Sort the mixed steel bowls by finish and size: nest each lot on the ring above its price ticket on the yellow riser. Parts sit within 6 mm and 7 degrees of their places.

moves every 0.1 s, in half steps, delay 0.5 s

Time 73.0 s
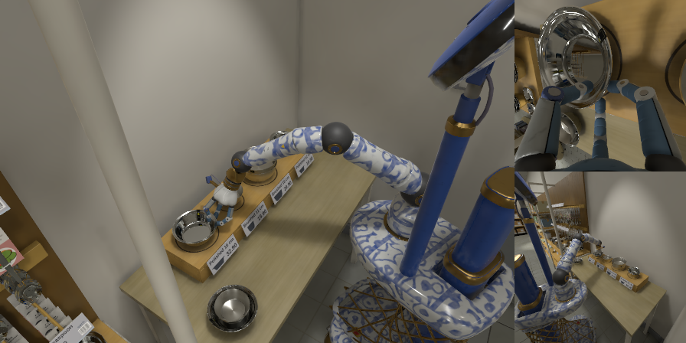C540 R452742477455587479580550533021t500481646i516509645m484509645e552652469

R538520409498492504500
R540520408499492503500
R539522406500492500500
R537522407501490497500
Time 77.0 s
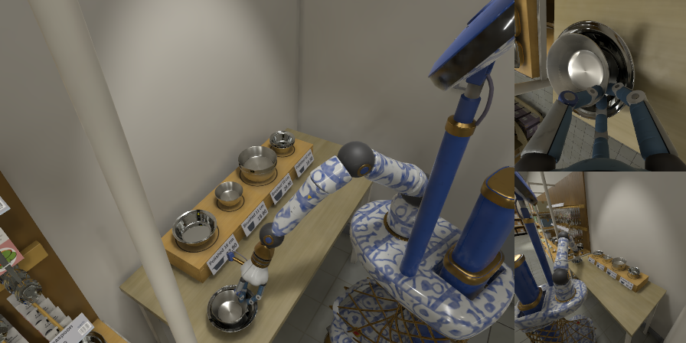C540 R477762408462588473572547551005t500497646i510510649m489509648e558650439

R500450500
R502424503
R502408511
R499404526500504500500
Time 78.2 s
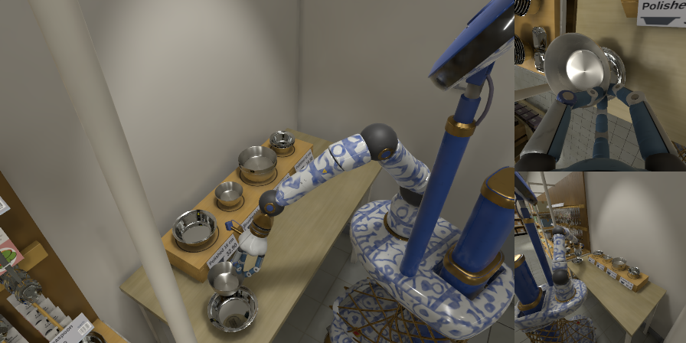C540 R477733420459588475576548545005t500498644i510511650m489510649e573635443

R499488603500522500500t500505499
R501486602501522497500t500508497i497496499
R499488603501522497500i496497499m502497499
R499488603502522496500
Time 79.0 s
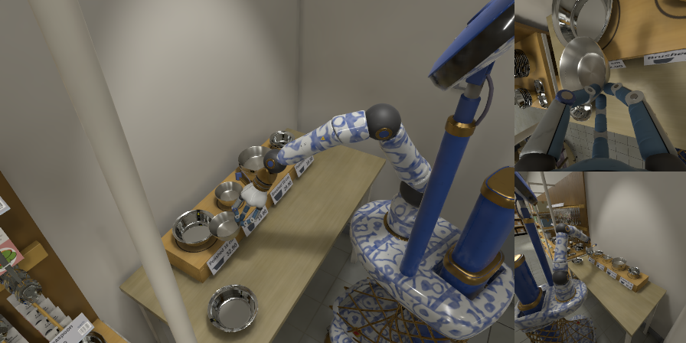C540 R476726463453587489585549519007t500492647i510509650m489508649e575631454

R500490596501520495500
R499500575502516496500
R499510549501512497500
R499508526
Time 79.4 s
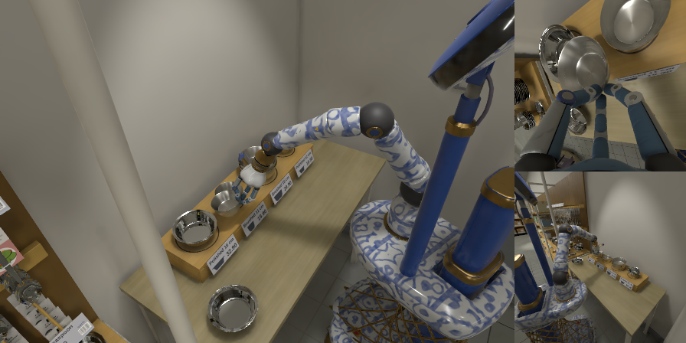C540 R476724485455589497589545504007t500493647i509510650m489508649e572633458

hold
hold
hold
R501506497504500507500
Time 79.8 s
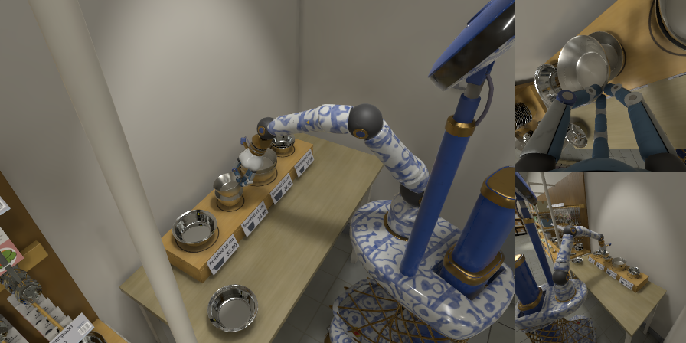C540 R476723507460591504591540491006t500493647i509510650m489508649e565638463

R502514496508500516500
R502524496509500523500
R504532495511502526500
R503538498510502520500
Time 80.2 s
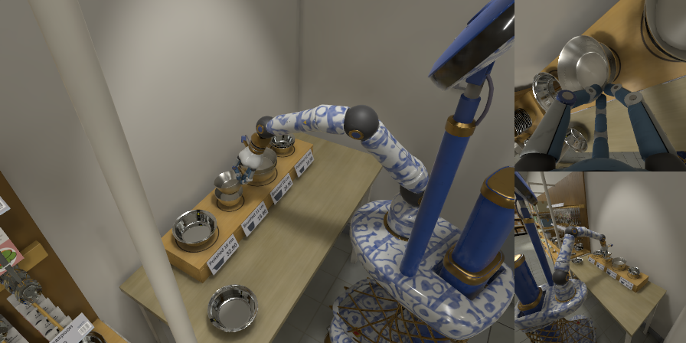C540 R476724509460592504591540489006t500493647i509510650m489508649e565638464

R504540500506500510500
R502532499503500505500
R502520499
hold
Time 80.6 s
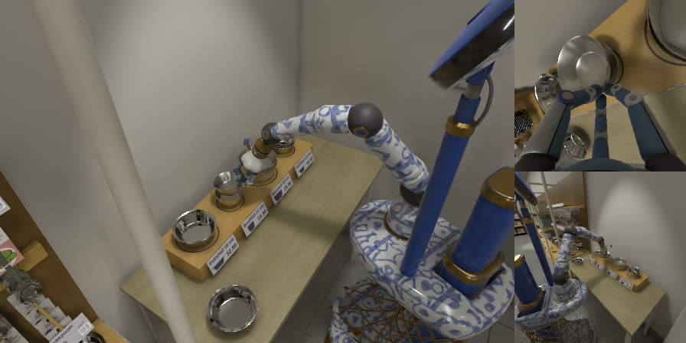C540 R476727508451587508586550491006t500493647i508510650m489508649e568636464

hold
hold
hold
R500500500t500505498i498497499m502497499
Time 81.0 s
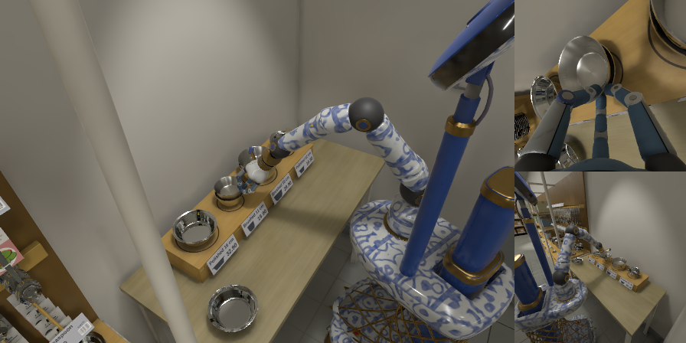C540 R476735508442581513581559494006t500493647i508510650m489508649e569635469

Rt500502499i499499500m501499500
Rt500499500i501500500m499500500
Ri501501500m499501500
Rt500498500i502501500m498501500
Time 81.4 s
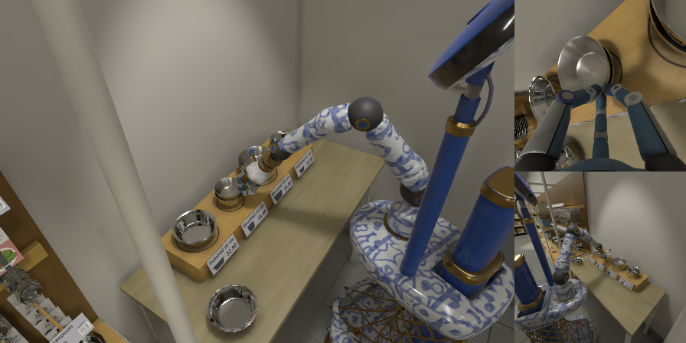C540 R476736508442581513581559494006t500493647i508510650m489508649e569635470

Rt500498500i503501500m497501500
Rt500495500i506502499m495502499
Rt500490500i509502498m493503499
Ri507500497m495502498
Rt500494500i504499498m498500499
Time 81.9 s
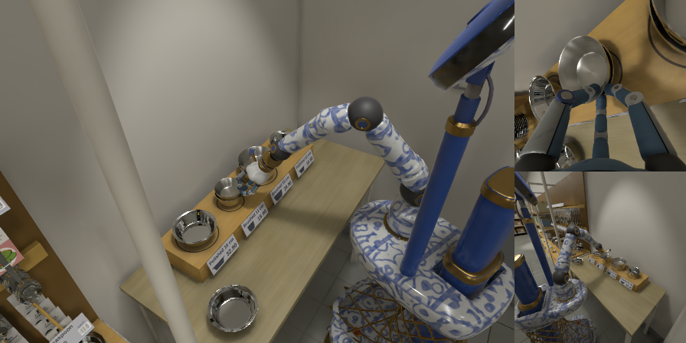C540 R476736508442581513581559494010t500491647i509511650m488509649e569635470

Ri501498499
Rm501499500
hold
hold
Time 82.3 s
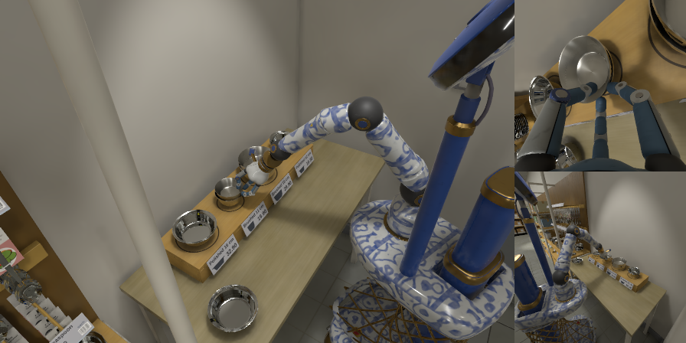C540 R476736508442581513581559494021t500484647i515512648m483511648e569635470

hold
R500498500
R499498498499500498500
R497496499494502490500
R496496500489506478500
R495498499487508475500
R497500499488508477500
R499500503493506485500
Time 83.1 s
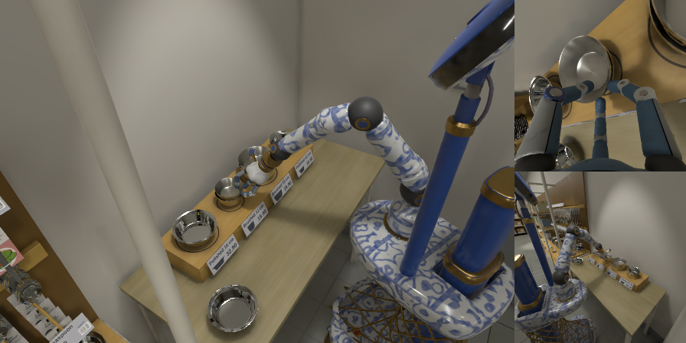C540 R476736508442581513581559494024t500480647i518511647m483511647e569635470

R498500501499502494500
R500498500
hold
R503498501t500498500i501500500m499500500
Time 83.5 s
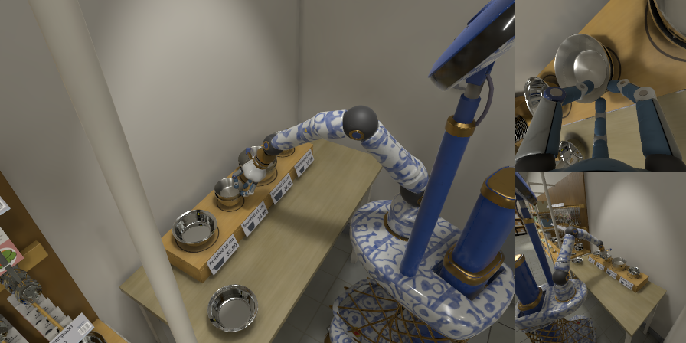C540 R475736508454588509587547487024t500480647i518511647m483511647e564639463

R504488500t500497500i502501500m498501500
R508474498
R515458493
R520452483499496503500
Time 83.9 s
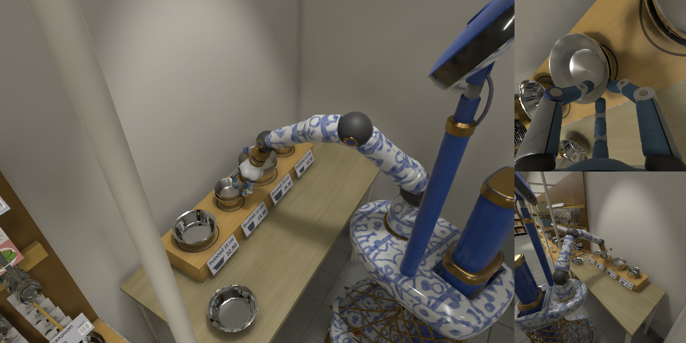C540 R476736508460591508590541483024t500480647i518511647m483511647e561642462

R519472451500486507500
R514502419501478509500
R509520403501476509500
R508526402500474512500
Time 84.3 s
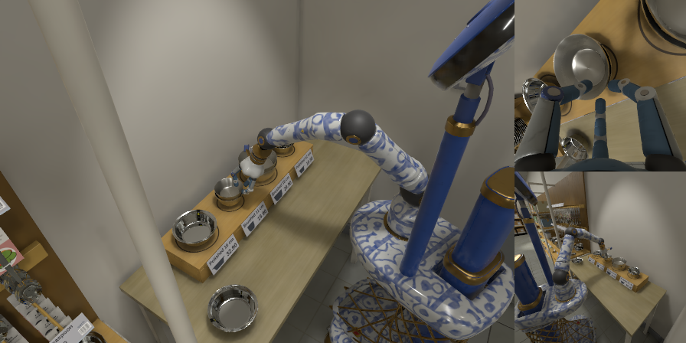C540 R477732507460591508590541483028t500478647i519511647m481511647e563640461

R509528403500474512500
R509528403499474510500
R508528402498474508500
R508528404500474507500
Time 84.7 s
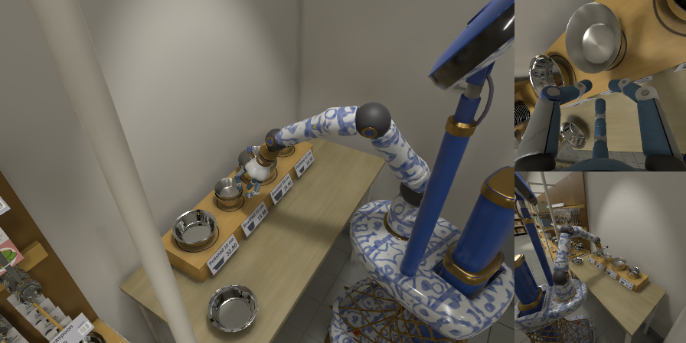C540 R480729492454589502588546496029t500477647i520511647m481512647e573632458

R508530404499474505500
R507530403499474503500
R507528403499472503500
R505526401498472501500
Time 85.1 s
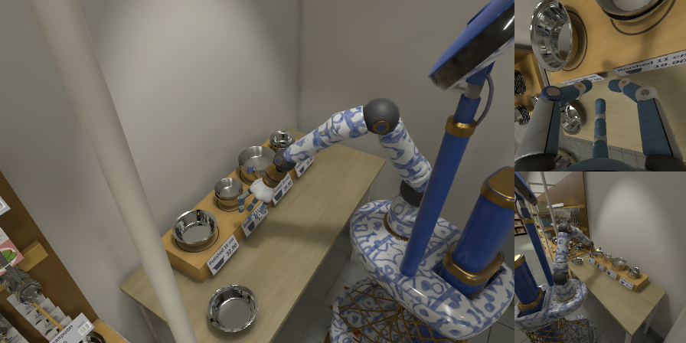C540 R482735472448585493584553511029t500477647i520511647m481512647e576630459

R505528404499474498500
R505528401501474497500
R507528403501474497500
R506528410499476498500
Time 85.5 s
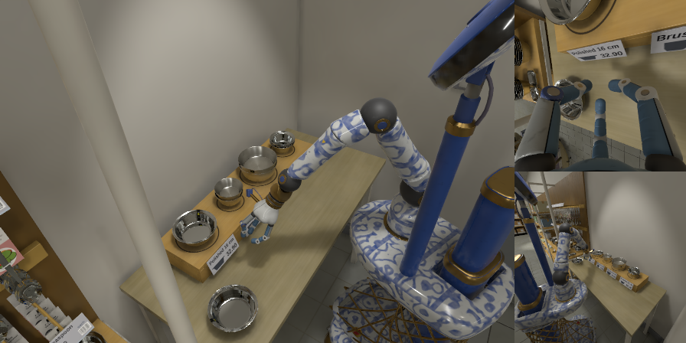C540 R483741450447583482578556528029t500477647i520511647m481512647e575631460

R503530431500482500500
R502530457500488500500
R502518480
R500504496
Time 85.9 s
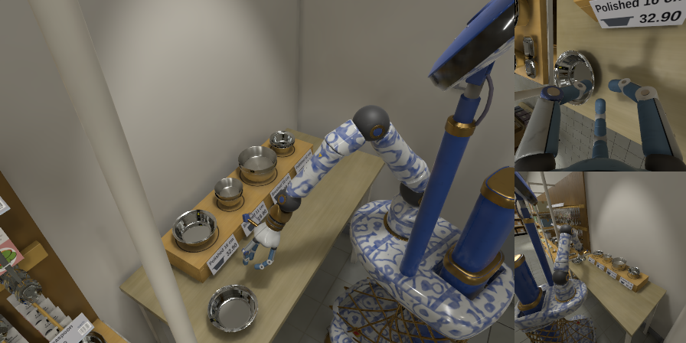C540 R485747429452583472572555543029t500477647i520511647m481512647e570634457

hold
hold
R497520499
R495540496499498498500
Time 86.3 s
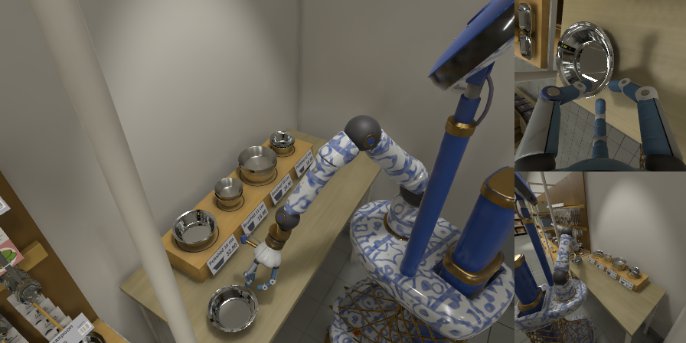C540 R486754415457584467566554552029t500477647i520511647m481512647e564639453

R491544494
R490538492
R489528490
R486518488
R490510492
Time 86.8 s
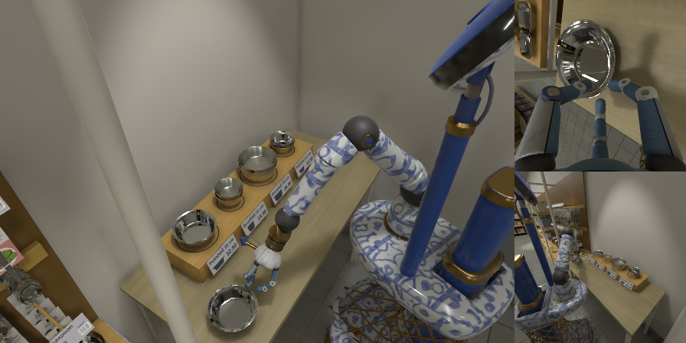C540 R486756415457584467566555551029t500477647i520511647m481512647e562641455

hold
hold
hold
Rt500510500i492495500m508495500
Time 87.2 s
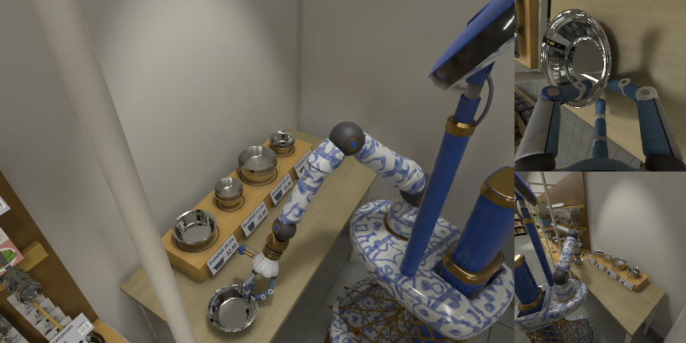C540 R484764413458584466566554552029t500477647i520511647m481512647e555648459

Rt500515496i493496500m507496500
Rt500516496i493496500m507495500
Rt500517493i495497499m505497499
Rt500516493
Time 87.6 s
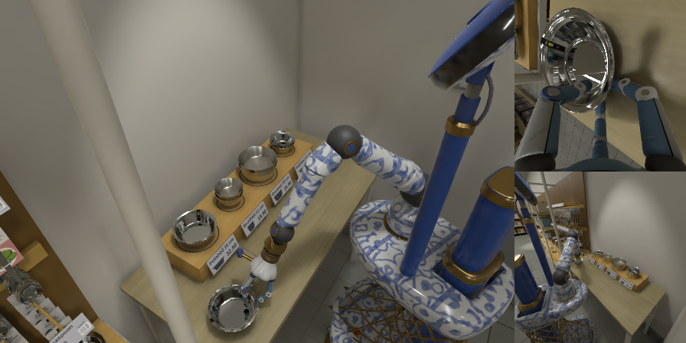C540 R482766412458584466566554552029t500477647i520511647m481512647e554649458

Rt500515493i496497499m504497499
Rt500516492i495494498m505494497
Rt500516491i493490496m507490496
Ri492487494m508486494
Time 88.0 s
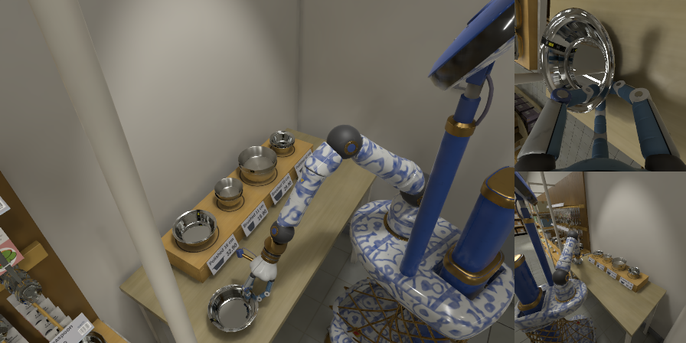C540 R482766412458584466566554552009t500492644i513508647m487507647e554649458

Ri492484493m508483493
Ri492483492m508483492
hold
R499496498
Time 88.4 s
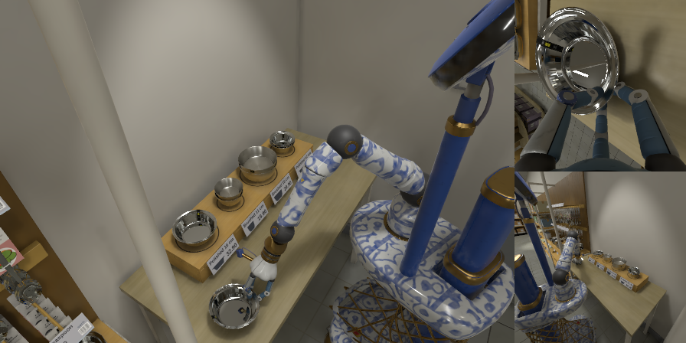C540 R482766412458584466566554552006t500498644i512510648m488510648e554649458

R499476498
R498450501
R497424507500502500500
R490406515498506501500
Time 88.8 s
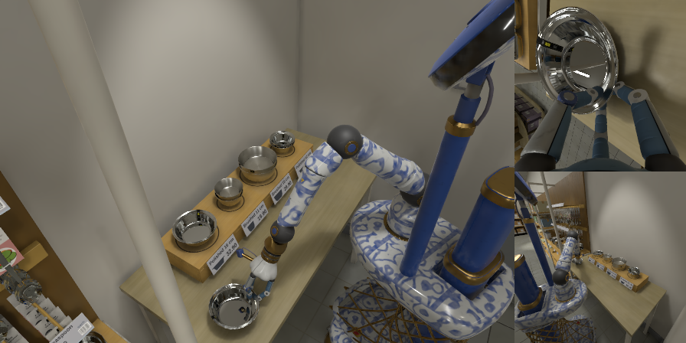C540 R482766412458584466566554552005t500497645i512508648m489508648e554649458

R484404531499510503500
R475412548499514503500
R464430564498520501500
R457446575498524501500
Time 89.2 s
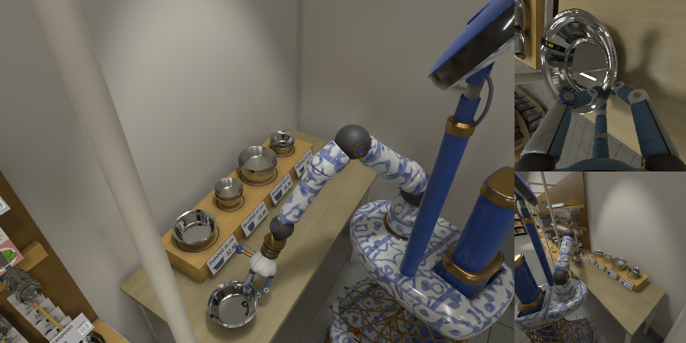C540 R482759412458584466566554552005t500497645i512508648m489508648e558645452

R455458584499526503500
R452464587501526502500
R452466587500526500500
R453466585499526498500
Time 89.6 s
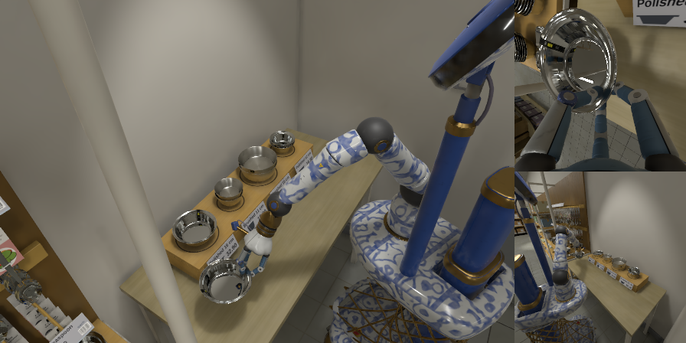C540 R477739421454583470570555545005t500497645i512508648m489508648e570637446

R453464585501526497500
R451466586502526496500
R451478586502528496500
R455492581502526496500
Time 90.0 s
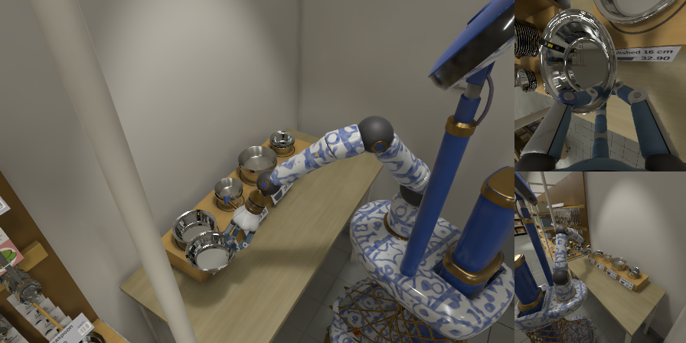C540 R467730440449583479578555531005t500497645i512508648m489508648e570636447

R469514556501518497500
R483530529500510500500
R493524511
hold
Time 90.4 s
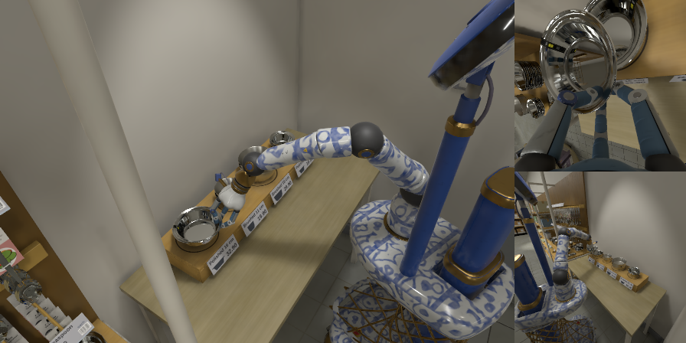C540 R456723459449585490584552515005t500497645i512508648m489508648e564641447

hold
hold
hold
R498504501500500496500
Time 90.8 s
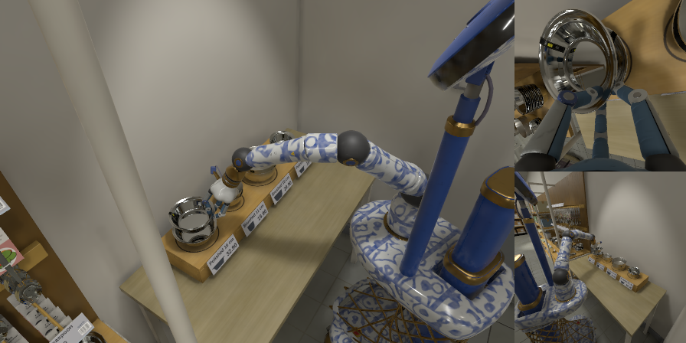C540 R450727470450587497587550505005t500497645i512508648m489508648e556648448

R498512501500500488500
R498524501501500483500
R498530501503500482500
R498532501502500487500
R498530501
